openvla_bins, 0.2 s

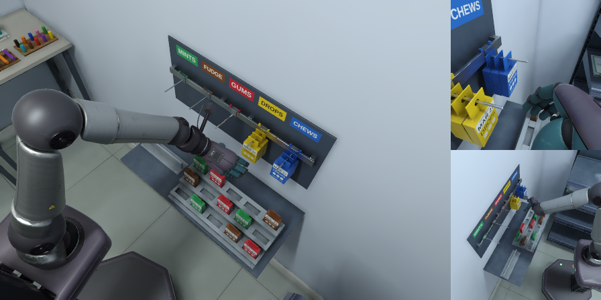R 29 26 971, 31 13 94, 77 55 -33, 67, tips 15 6 125, 21 88 125, 4 88 125, -12 88 122, -27 86 110. Base. Camera 1144, 4 -56 -83

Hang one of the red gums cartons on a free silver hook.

110 132 157 128 128 128 179 128 128 128 128 128 128 128 128 128 128 128 128 128 128 128 128 128 128
